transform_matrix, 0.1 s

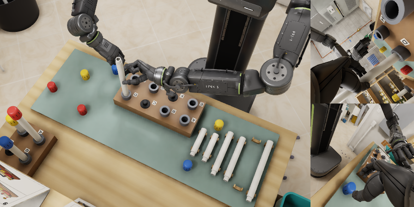R 422 -347 94, 0 0 -100, -7 100 0, 42, tips 13 12 104, 20 67 105, 5 67 105, -8 34 56, -18 33 50. L 521 -236 183, 73 -68 -13, 68 73 0, 17, tips 13 -24 105, 20 -53 106, 6 -54 105, -8 -36 48, -18 -35 44. Base. Camera 996 155 1155, -40 -23 -89, -45 89 -3
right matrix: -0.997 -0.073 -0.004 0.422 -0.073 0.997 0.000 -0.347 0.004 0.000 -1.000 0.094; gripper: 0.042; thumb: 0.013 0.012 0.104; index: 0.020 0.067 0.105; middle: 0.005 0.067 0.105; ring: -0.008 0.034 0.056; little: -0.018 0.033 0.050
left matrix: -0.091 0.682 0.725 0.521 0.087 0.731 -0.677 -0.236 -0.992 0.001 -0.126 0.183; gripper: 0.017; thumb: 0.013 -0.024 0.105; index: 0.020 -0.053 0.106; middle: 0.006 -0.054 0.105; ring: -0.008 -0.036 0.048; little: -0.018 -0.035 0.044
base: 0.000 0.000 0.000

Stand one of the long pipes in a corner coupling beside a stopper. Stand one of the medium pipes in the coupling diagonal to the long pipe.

right index: 0.020 0.066 0.105; little: -0.018 0.033 0.051
left matrix: -0.092 0.683 0.725 0.521 0.087 0.731 -0.677 -0.236 -0.992 0.001 -0.126 0.168; gripper: 0.002; thumb: 0.013 -0.037 0.102; index: 0.019 -0.045 0.104; middle: 0.005 -0.049 0.103
